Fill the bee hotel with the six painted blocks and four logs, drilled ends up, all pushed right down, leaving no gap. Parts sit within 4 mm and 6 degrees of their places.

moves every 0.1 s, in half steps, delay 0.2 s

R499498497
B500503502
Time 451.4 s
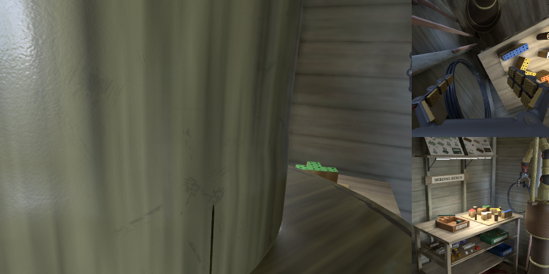C515 R595511354500600500435500576132e525378307

B502511508
B504522516
R493496506 B505533524
B506542531
B507550537
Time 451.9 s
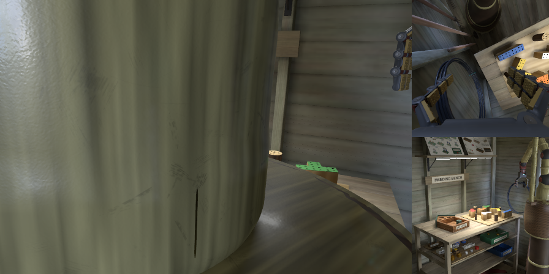C515 R588512365500600501431499573132e519379317

B507557543
B508563546
B508566548
B508567549
B508566549
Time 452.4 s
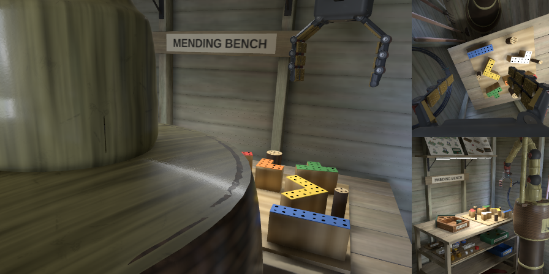C515 R554511406500600500421500561132e494378347

B508564547
B507559544
B507552539
B506544533
B505535526
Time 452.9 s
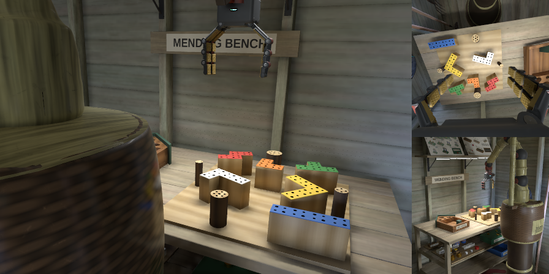C515 R510511443501600500412501547132e463378374

B504525518
B502514510
hold
hold
hold
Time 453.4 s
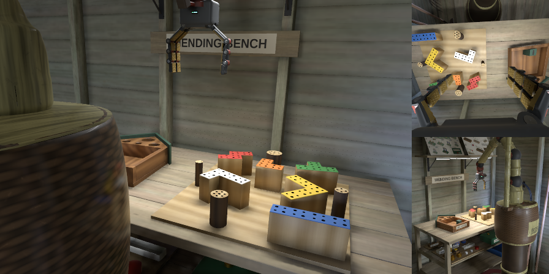C515 R495512454500600500409500541132e451378383

hold
hold
hold
hold
hold
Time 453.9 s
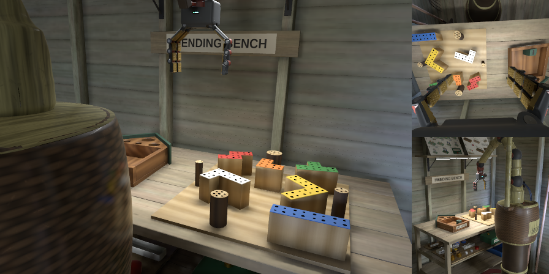C515 R495512454500600500409500541132e451378383

hold
R510508497500500500461
R521524501
R538548506
R556568510
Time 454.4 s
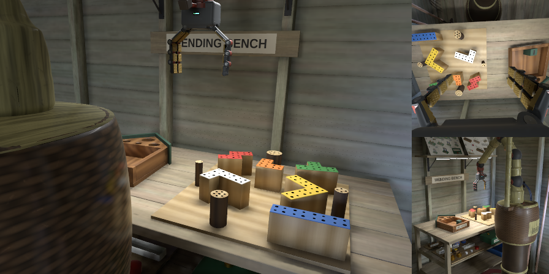C515 R497514454500600500409500541132e453380385

R569586510
R574594512
R577596511
R577596511
R577596511
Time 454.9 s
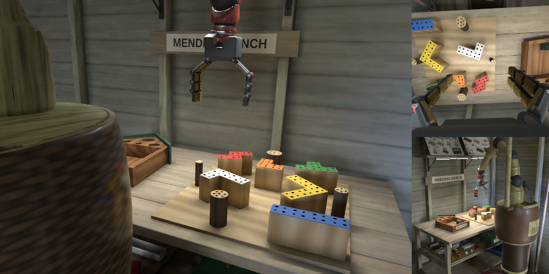C515 R515537459499600499409500541131e469395399

R579596512
R587586517503498499500
R594574517
R592552517
R580532515501500496500
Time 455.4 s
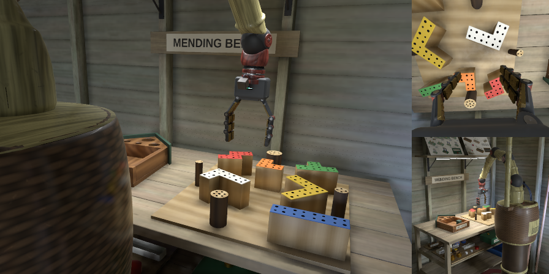C515 R538562463498600499409499541093e488417410

R558514511
R534506506
hold
R502496501
hold
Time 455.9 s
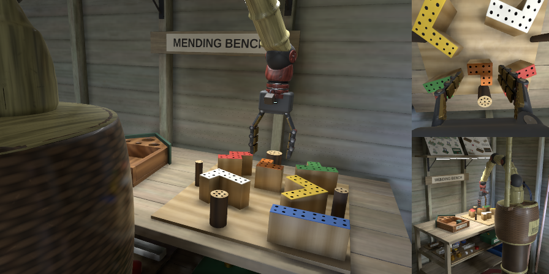C515 R552568466499600500409499541093e496427412

hold
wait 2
R496494499
R494492498
hold
hold
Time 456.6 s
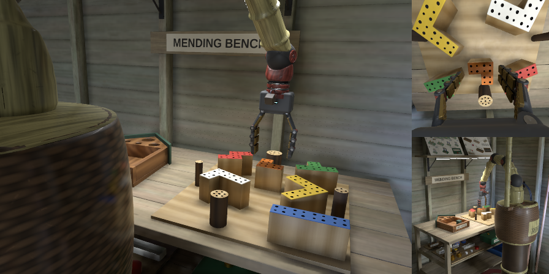C515 R552567466500600500409500541093e496427412

hold
R496510499
R496526500502502501500
R494538500
R496540500
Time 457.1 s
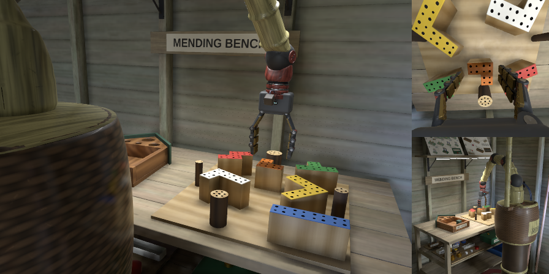C515 R551570466499600500409499541093e497429412

R496534500
R496526499
R499510497
R497502497
hold
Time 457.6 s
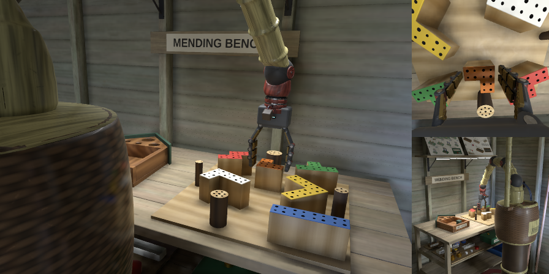C515 R551579467499600501409499542093e498435414

R496496499501500498476
hold
R498496499500500500500
hold
hold
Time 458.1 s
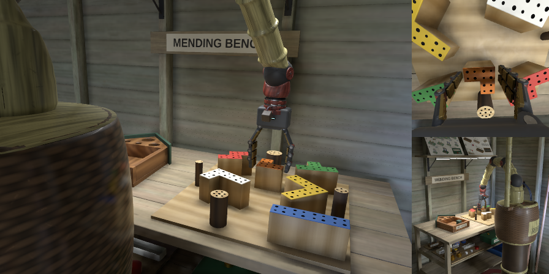C515 R551579467500600501409499542088e498435414

hold
hold
hold
hold
hold
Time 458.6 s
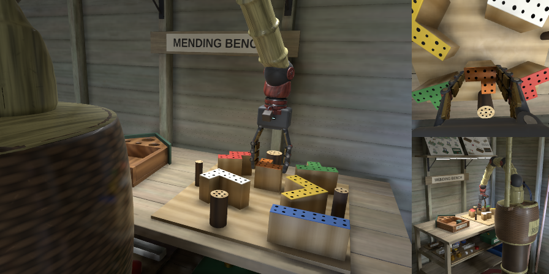C515 R551579467500600501409499542078e498435414

R496482499
R496464499
R498430499
R498404499
R496392500500498500500
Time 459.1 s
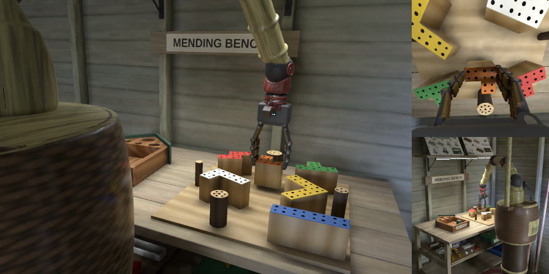C515 R551572467500600501409499542078e497430412

R487400500500494500500
R464426504500484500500
R439452509499472502500
R408478513497458501500
R387490518498446499500
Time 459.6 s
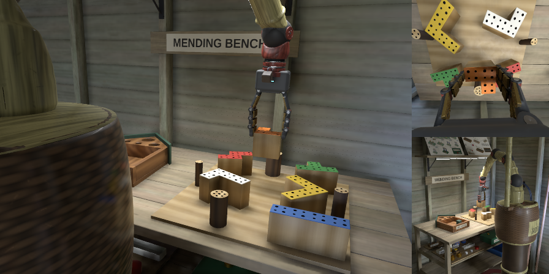C515 R544551467500600501405499530078e488414408

R374496518500442500500
R372494517501440503500
R371496514499438502500
R372496517499438502500
R372496517499438502500
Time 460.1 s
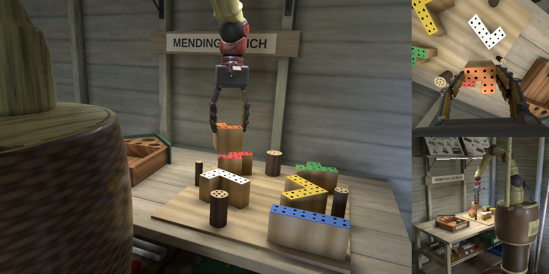C515 R512550472500600500403501477078e471405411

R374498518501440503500
R374498518501440503500
R374496518501438503500
R375496516499438502500
R375498516499440502500
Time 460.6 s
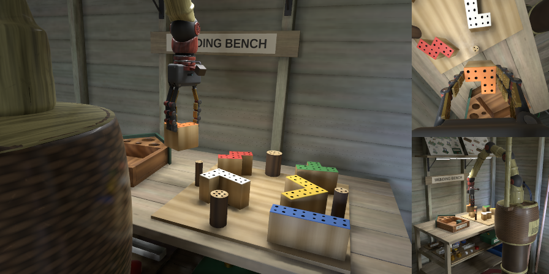C515 R477551477501600500431501427078e453401413

R379496517501448503500
R387498516501460503500
R406502512501478503500
R428510510
R459516506
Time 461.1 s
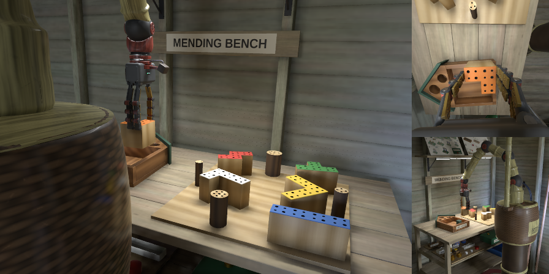C515 R446551481501600500467500406078e437400416

R485520501
R499512497
R501502498500500500500
hold
hold
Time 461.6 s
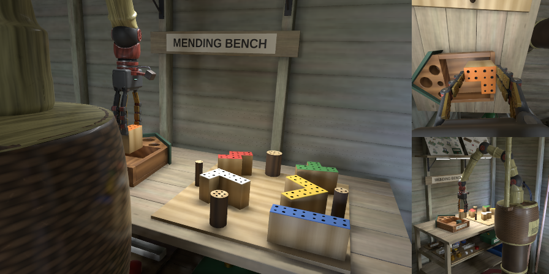C515 R440556482500600500467500406078e435403419

hold
hold
R503496497
R506494496
hold
hold
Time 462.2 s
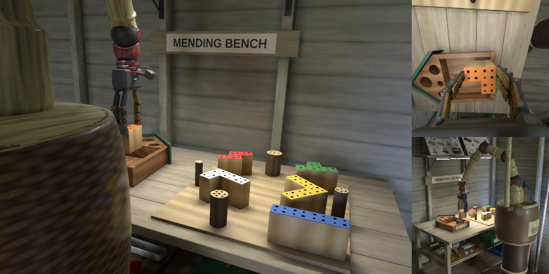C515 R440556482500600500467500406078e435403419

hold
R500504496
R500510494499500502500
R502514494
R503516497
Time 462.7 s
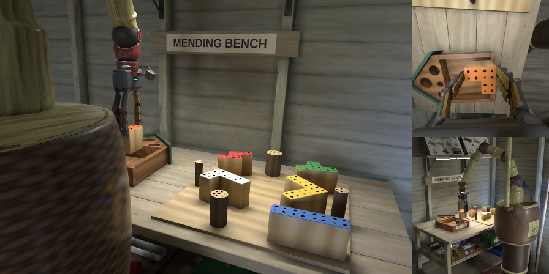C515 R440557482500600500467500406078e435404419

R501520496
R501522496
R501522498
R501524498
R500532496
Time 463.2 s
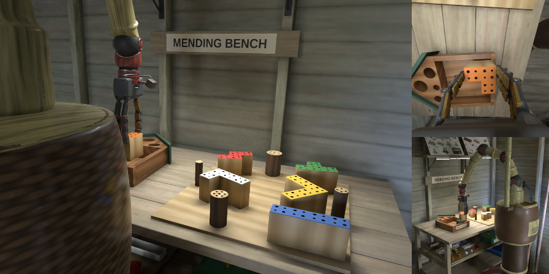C515 R441564482499600500467499406078e435408423

R501538496
R501542498
R501542496
R500532496
R501518496
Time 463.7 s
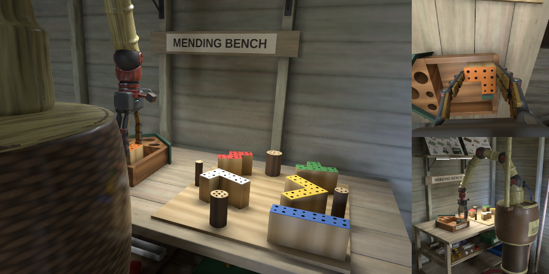C515 R441575482499600499467499406078e436416428

R501506498
hold
hold
R501498498500500500510
R501498496500500500509
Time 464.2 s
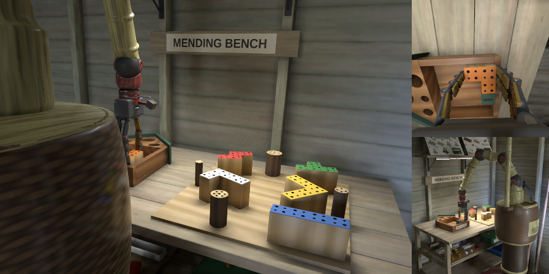C515 R441578482500600499467499406078e436418429

hold
hold
R501498498
hold
R501488498
R501476496
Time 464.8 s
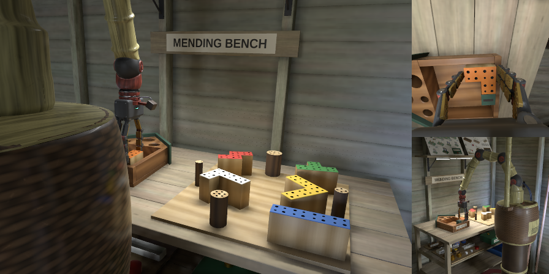C515 R441578482499600499467499406087e436418430

R503456497
R504436495
R520432492500500500460
R542450484500500500460
R570472477500500500460
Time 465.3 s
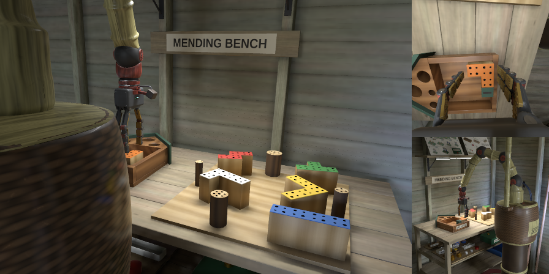C515 R442566481500600500467500406087e436409424

R595488473
R612496469500502500460
R617498466500502500460
R616500464501500498466
R616502464
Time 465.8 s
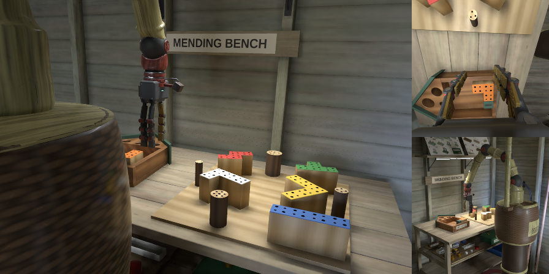C515 R468563475499600500466500406062e451407419

R605506469501500498500
R591510474
R566510477
R543504486
R522500493
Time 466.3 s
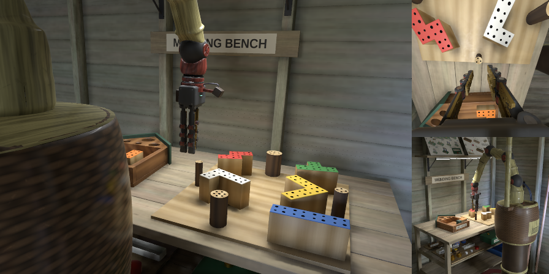C515 R493566467499600500466500406037e466410415

hold
R501498498
hold
hold
R501512498
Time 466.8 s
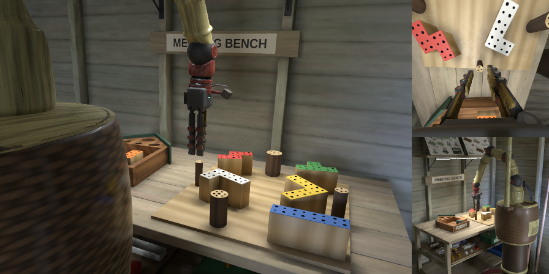C515 R496566467500600500466500406037e467410415

R501526498
R501536496
R503538499501500498500
R500536496
R499526497
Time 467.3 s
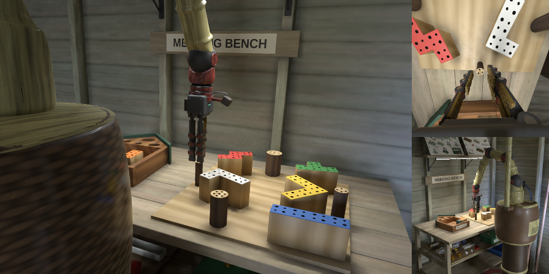C515 R497574467500600500466500406037e469416418

R499512497
hold
hold
R501498498500500500476
R501498498
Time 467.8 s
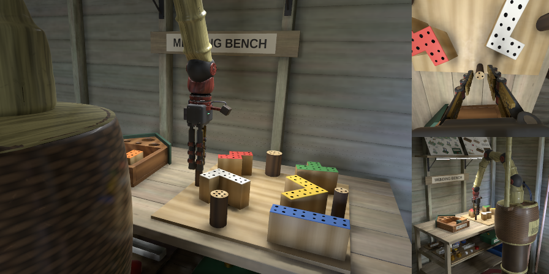C515 R497578467500600500466500406037e470419419

hold
hold
hold
hold
hold
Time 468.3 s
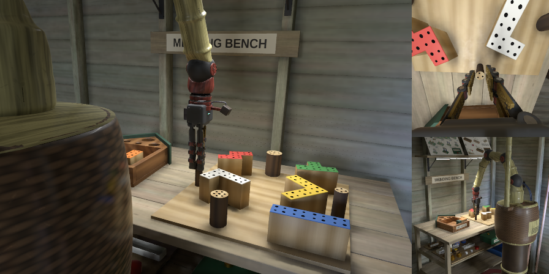C515 R497578467500600500466500406022e470419420

hold
hold
R501496498500500500490
hold
hold
hold
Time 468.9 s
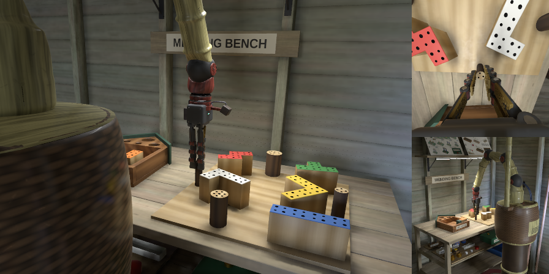C515 R497578467500600500466500406021e470419420

hold
hold
R499482497
R499462497
R501430498
R499406497
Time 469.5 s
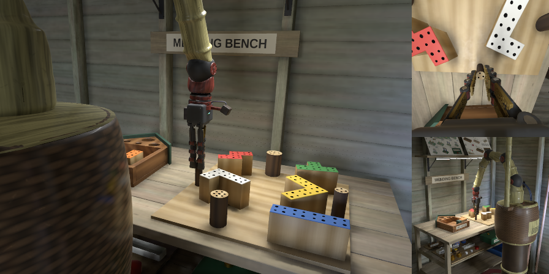C515 R497576467500600500466500406020e469416418

R497394501
R490402509
R472430530499496502500
R450462554497492501500
R431484577498488499500
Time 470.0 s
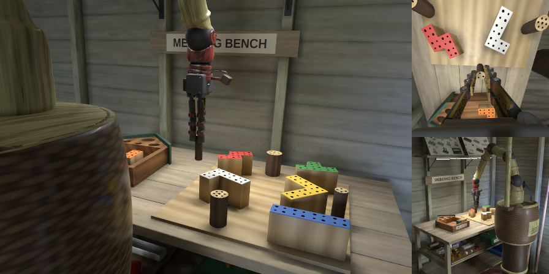C515 R495552468501600501467501406020e462401410

R417496591500488500500
R410498593502488501500
R409498590502488501500
R411496591502486501500
R413496592501486503500
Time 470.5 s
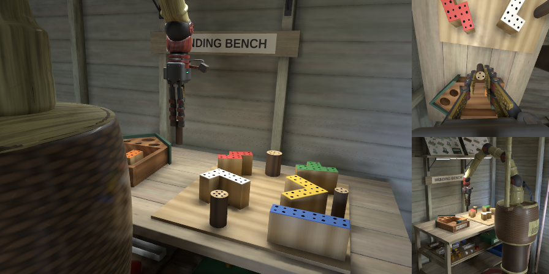C515 R474550491501600499477499403020e450406422

R413498592501488503500
R413500592502488501500
R415498592502488501500
R416498588502492501500
R431502572502496501500
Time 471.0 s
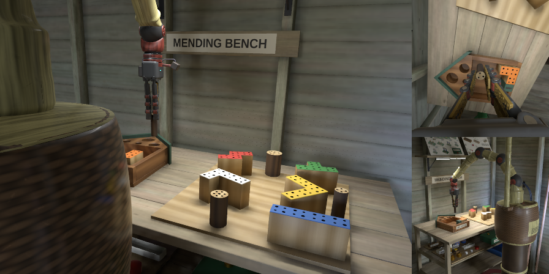C515 R450550516501600498489498401020e438418435

R448510553
R472516530
R490520511
R500512500
hold
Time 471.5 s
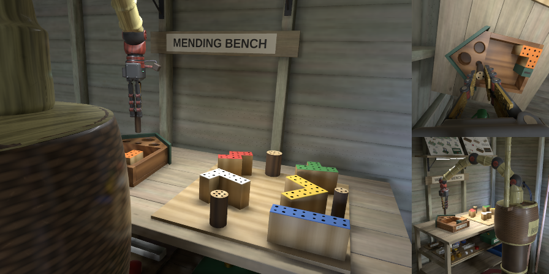C515 R435554532501600498491498400020e431428443

hold
hold
R503506499499498502500
R503516499
R503528497
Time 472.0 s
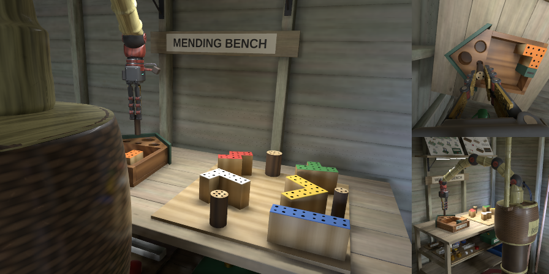C515 R435555532501600499492499400020e431429443

R503532497
R501530496
R499524497
R500526496
R502536494502500501500
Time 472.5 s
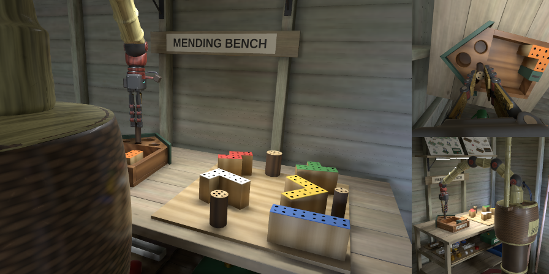C515 R435563532500600498492498400020e432435446

R501542496
R501544498
R501536496
R501522496
hold
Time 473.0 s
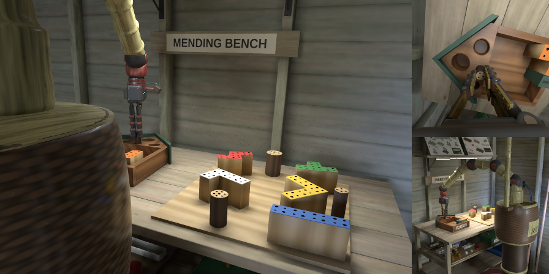C515 R435575532500600499492499400020e432443448

R500498496
hold
hold
R501500496500500500510
hold
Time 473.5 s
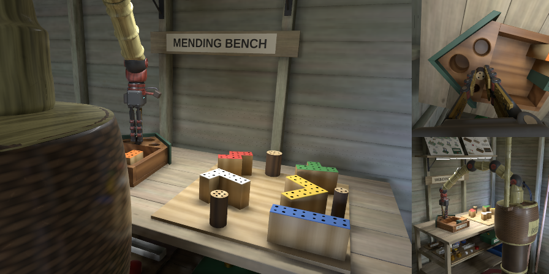C515 R435577532500600499492499400020e432443448

hold
hold
hold
hold
R501486496
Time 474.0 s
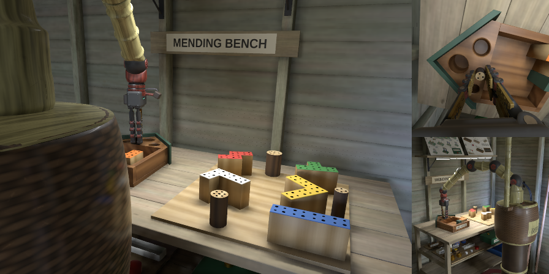C515 R435577532500600499492499400031e432444448

R500474496
R501454496
R507436494
R524436487500500500540
R548454475500500500540
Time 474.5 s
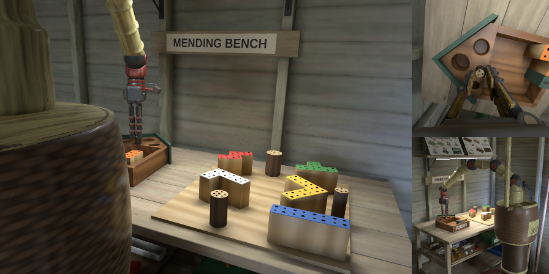C515 R436569532500600499492499400031e432437446

R574478461499498502540
R596488452499498502540
R607494448500498500540
R609498442500498500540
R608496444500498500540
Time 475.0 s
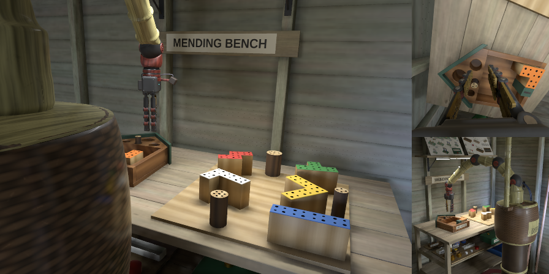C515 R457563522499600500493500400050e443428440

R610496445501498498534
R610496445501498498500
R610496445500498500500
R610498445500498500500
R610498445
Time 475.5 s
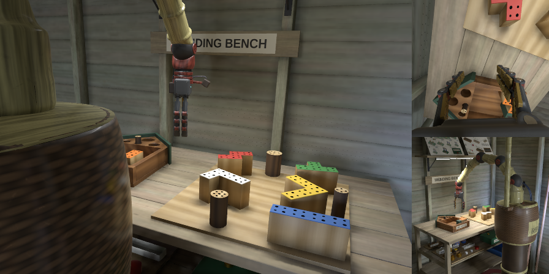C515 R486563508499600501495500400093e460424433

R610502445501498498500
R607508446
R598514449
R584516458
R561514467
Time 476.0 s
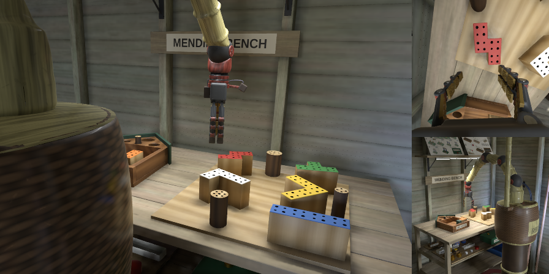C515 R515565495499600501497501400093e476425426

R537508480
R519502488
hold
hold
hold
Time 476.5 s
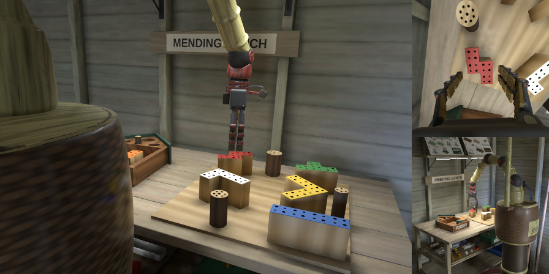C515 R526568490499600501497501400093e482428424

hold
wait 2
R496498499
hold
hold
R499496497
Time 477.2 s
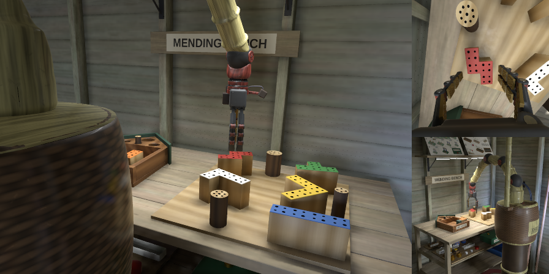C515 R525568490500600501497501400093e481428424

hold
R499498497
R501510498
R501522498498500499500
R501532498
R500536500
